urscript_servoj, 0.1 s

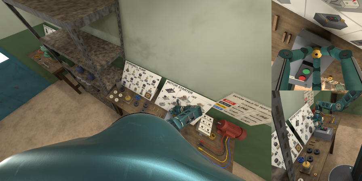R joints 52 29 54 35 -100 66, 389 -297 101, -1 -2 -100, -45 -89 2, 20, tips 0 -19 151, 16 9 151, -15 9 151. Torso joints 827. Base. Camera 97 11 926, 51 9 -85, 17 -99 0
servoj([0.9025, 0.5060, 0.9433, 0.6100, -1.7396, 1.1447])
rq_move(221)
set_thumb([0.000, -0.019, 0.151])
set_index([0.016, 0.009, 0.151])
set_middle([-0.015, 0.009, 0.151])
set_torso([0.827])
set_base([0.000, 0.000, 0.0000])

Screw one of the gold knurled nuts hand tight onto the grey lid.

servoj([0.9265, 0.3746, 1.1550, 0.6942, -1.5057, 1.5780])
rq_move(247)
set_thumb([0.000, -0.012, 0.148])
set_index([0.006, 0.002, 0.146])
set_middle([-0.006, 0.001, 0.146])
set_base([0.000, 0.000, -0.0002])
